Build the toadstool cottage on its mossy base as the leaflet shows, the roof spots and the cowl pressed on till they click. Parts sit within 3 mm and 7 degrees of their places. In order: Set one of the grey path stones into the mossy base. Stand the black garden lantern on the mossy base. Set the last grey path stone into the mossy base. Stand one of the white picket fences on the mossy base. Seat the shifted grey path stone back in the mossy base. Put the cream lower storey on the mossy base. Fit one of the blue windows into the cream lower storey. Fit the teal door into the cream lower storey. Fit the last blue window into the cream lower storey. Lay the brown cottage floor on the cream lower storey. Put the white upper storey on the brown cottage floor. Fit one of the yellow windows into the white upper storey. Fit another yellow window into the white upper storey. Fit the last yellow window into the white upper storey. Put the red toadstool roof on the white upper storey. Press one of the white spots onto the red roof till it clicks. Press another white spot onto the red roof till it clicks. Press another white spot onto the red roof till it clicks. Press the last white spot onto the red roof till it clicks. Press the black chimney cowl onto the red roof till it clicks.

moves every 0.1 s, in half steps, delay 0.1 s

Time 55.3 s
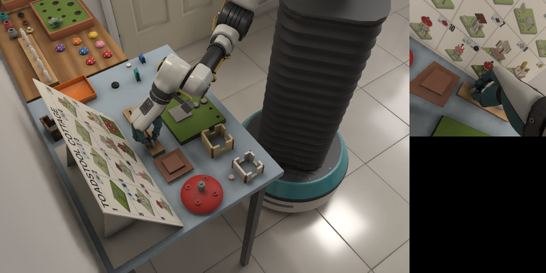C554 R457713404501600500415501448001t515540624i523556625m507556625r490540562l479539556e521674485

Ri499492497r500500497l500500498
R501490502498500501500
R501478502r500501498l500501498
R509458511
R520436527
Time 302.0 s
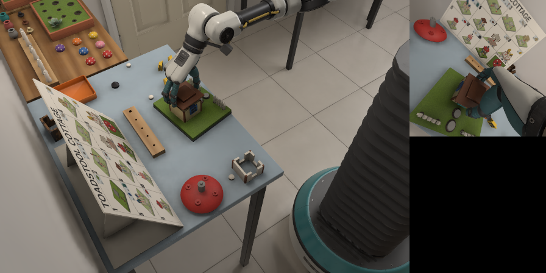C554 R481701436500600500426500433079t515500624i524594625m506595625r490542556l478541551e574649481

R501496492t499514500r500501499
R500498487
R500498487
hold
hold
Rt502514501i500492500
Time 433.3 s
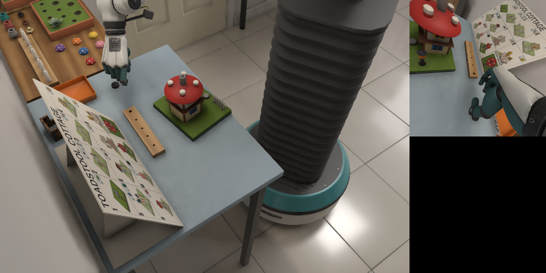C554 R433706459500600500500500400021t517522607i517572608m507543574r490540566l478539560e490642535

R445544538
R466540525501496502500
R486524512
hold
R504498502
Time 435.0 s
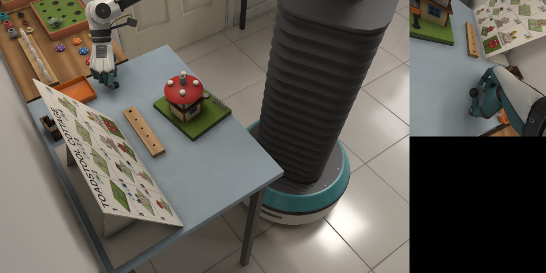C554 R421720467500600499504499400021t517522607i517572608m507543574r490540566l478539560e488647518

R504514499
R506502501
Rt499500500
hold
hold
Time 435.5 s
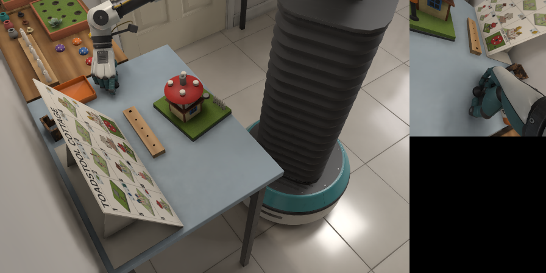C554 R421724467500600499504499400021t517522606i517572607m507543574r490540566l478539560e488648513

Rt500505500i500495500
R506498501t501505500
R506498501501500502500
Ri501496500
Ri500496501
R503496500t500502500i500496501
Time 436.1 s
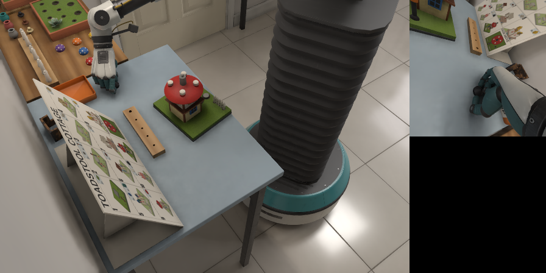C554 R421724467500600500504500400014t517526606i517567607m507543574r490540566l478539560e489648514

Rt500499500i499500500
R504498502t500502499i500498499m500500499r500501498l500500499
Rt501505498i501496498m500500497r500500497l501500497
hold
Rt501506498i501494498m500500497r500500497l501501497
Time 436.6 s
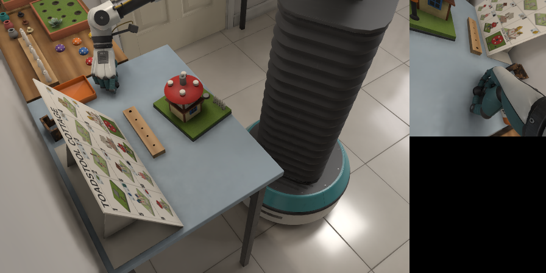C554 R421724467500600500504500400012t517527606i518565607m507543573r490540565l478539559e489648513

Rm500500497r500500497
Rm500500497r500500497l501500498
Rt500505498m500500497r500500497l500500498
hold
R504494499i501493498m500500497r500501497l500500498
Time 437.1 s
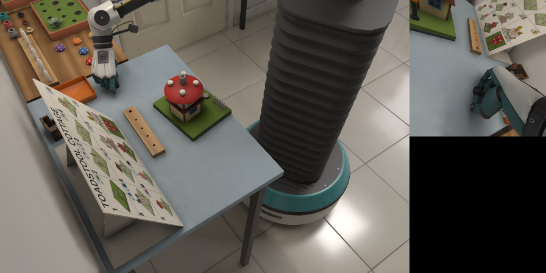C554 R421724467500600500504500400010t517529606i518565607m507543567r490540560l479540554e489648514

R503486500
R504476499m500500497r500501498l500501498
R518458493
R536444483
R556434474m500501499r500501499l500501499
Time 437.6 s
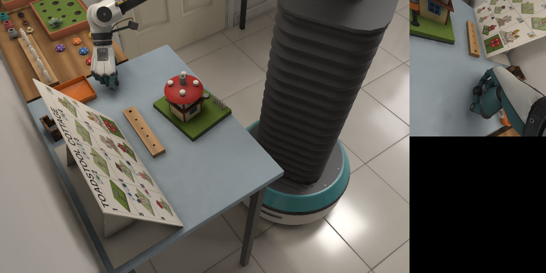C554 R422719466500600500504500400010t517529606i518564608m507543564r490541557l478541552e489648518

R571434464502500499500
R585434455
R588434450m500501500r500502499
R593434449
R594434448
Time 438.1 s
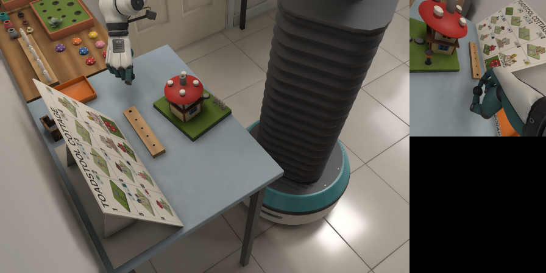C554 R440704457499600501504501400011t517529606i518564608m507545563r490543556l478542551e490642537

R593434449
R593432449
R591434450
R590434449
R588438450
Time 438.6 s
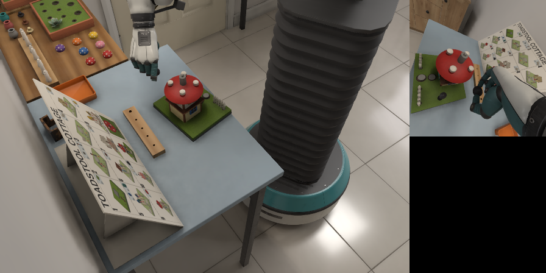C554 R462689444500600501504501400011t517529606i518564608m507545563r490543556l478542551e489636543

R582440452
R572450458
R559462464
R540482477500498500500
R521502488
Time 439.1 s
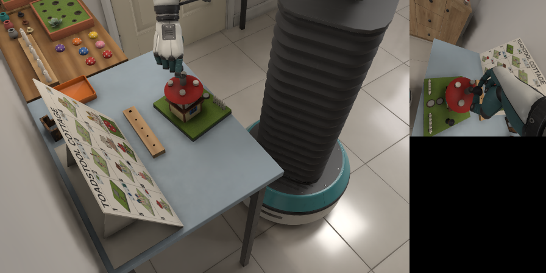C554 R479677435500600500504500400011t517529606i518564608m507545563r490543556l478542551e495650534

R507514496
hold
hold
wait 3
R500498497
hold
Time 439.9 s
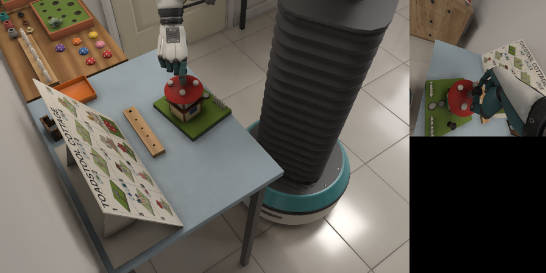C554 R481679434500600500505500400011t517529606i518564608m507545563r490543556l478542551e498655531

R502498496
hold
hold
R502498499
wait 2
R501500502
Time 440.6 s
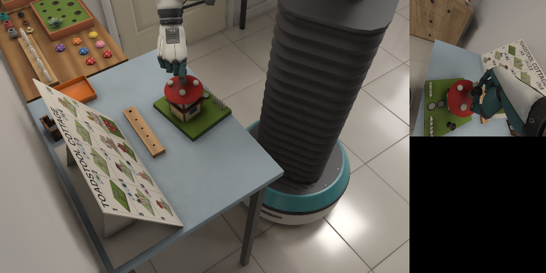C554 R481679434500600500505500400011t517529606i518564608m507545563r490543556l478542551e499656530

R501504502
R503508500
R503510500
R502512499
R502510499
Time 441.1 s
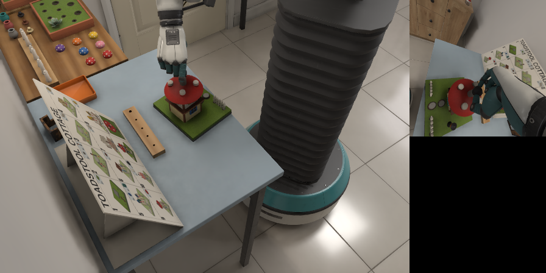C554 R481681434500600500505500400011t517529606i518564608m507545563r490543556l478542551e499656531

R503510497
hold
R502496499
R502496499
hold
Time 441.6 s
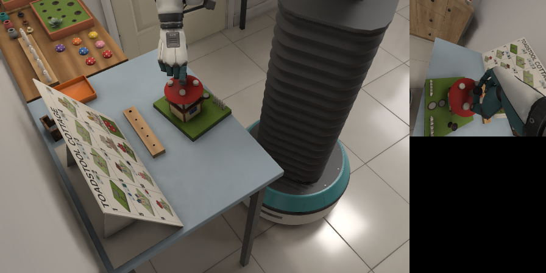C554 R481683434500600500505500400011t517529606i518564608m507545563r490543556l478542551e501658531

hold
hold
hold
Rt500506498i502491496r499500501
Rt501514494i503485492m500499501r500499502l501500501
Rt502522489i505478486
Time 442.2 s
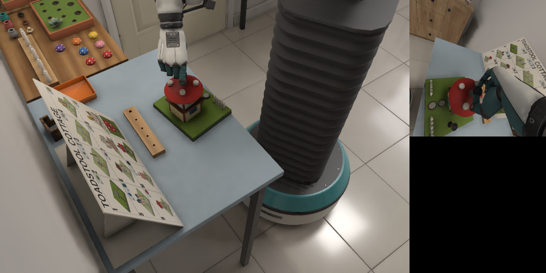C554 R480682434500600500505500400011t517529606i518564608m507545563r490543556l478542551e500657531

R503500500497500500500t503523488i505477485r499500500
R501502502t503525487i505476485m500501500r500501499
R501508502m500501499l500500499
R503512500i505476484r500500499
R503516500
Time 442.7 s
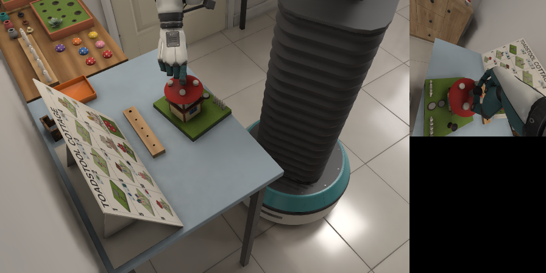C554 R481683434500600499505499400011t516529606i518564608m507545563r490543557l478542551e500656532

R503520500
R501524502
R500498497500500500500
R502498499502500499500
hold
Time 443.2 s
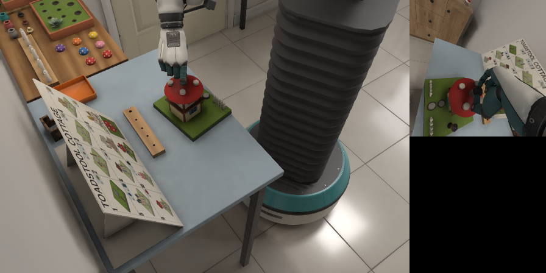C554 R480683434499600499505499400011t516529606i518564608m507545563r490543556l478542551e500657532

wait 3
Rt504524487i504477485
R503500500502500499500t502512495i502488494
Rt500499500i500499500
Rt500497500i500502500
Rt499495501i499504500
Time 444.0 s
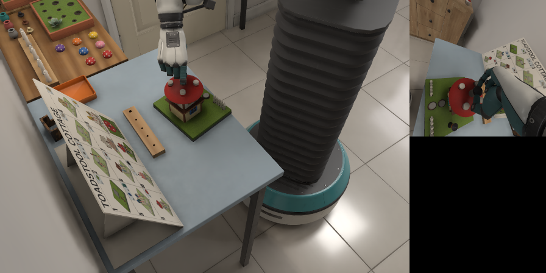C554 R481683434500600499505499400011t516529606i519564608m507545563r490543556l478542551e500657532

Rt499489501i498512500m500499503r500499502l500499502
R502498499t499488502i497516501m500499506r500497504l500499503
Ri498510501m500500506r500498506l501497504
Rt500496501m500500506r500499504l501499505
Rt501499500i500499500m500499505
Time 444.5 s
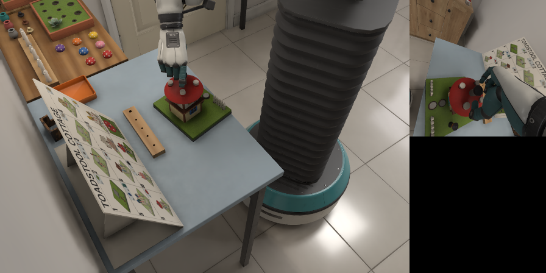C554 R481683435500600500505500400032t515515608i516580609m507544568r490540560l478540554e500657532

Rm500499504r500500502l500500503
R502490499r500500502
R502480499r500500502l500500502
R502470499503500500500r500500502
R503464497r500500502
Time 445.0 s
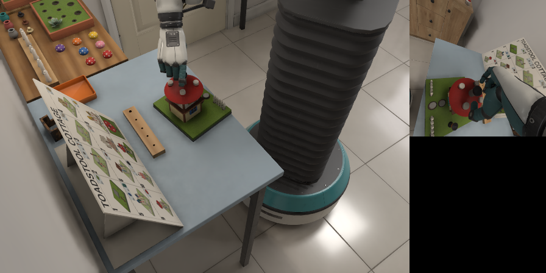C554 R480682434500600500505499400032t516514608i516579609m507543574r490540564l478539559e499656532

R515462493
R534464487
R559476480
R579494473
R588506468
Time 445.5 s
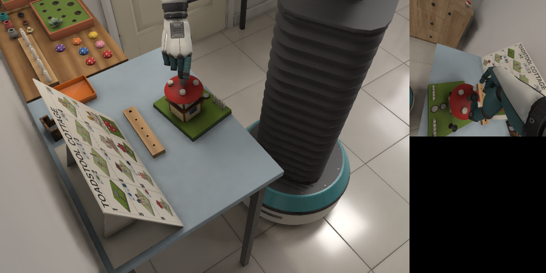C554 R486674433500600501505501400032t516514608i516579609m507543574r490540566l478539559e500658527

R587508470500500500500
R575506474
R561504480
R541502487
R522500492
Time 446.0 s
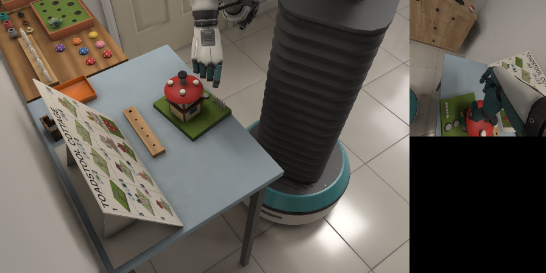C554 R504676426501600500505500400032t516514608i516579609m507543574r490540566l478539559e530678504

hold
hold
hold
hold
hold
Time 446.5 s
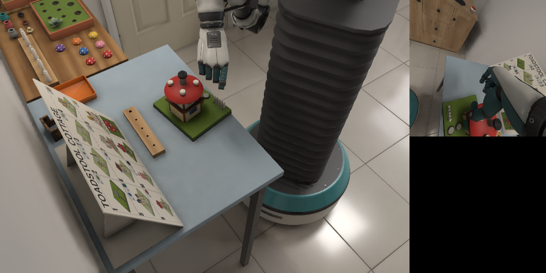C554 R507677426501600500505500400032t516514608i516579609m507543574r490540566l478539559e535679500

hold
hold
hold
hold
R503498500
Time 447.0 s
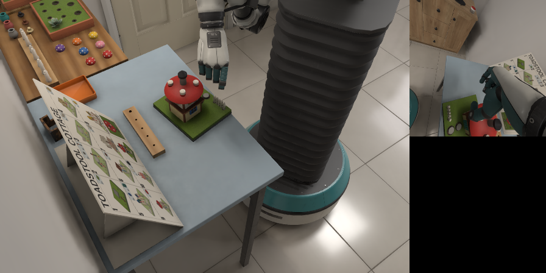C554 R507677426501600500505500400032t516514608i516579609m507543574r490540566l478539559e535679500

hold
hold
hold
hold
hold
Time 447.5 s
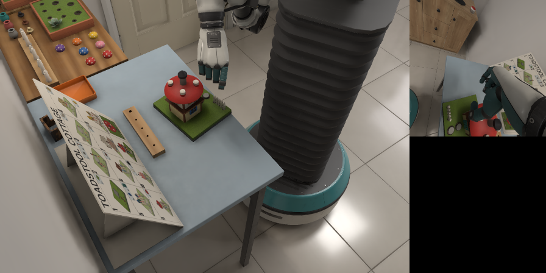C554 R507677426501600500505500400032t516514608i516579609m507543574r490540566l478539559e535679500

done
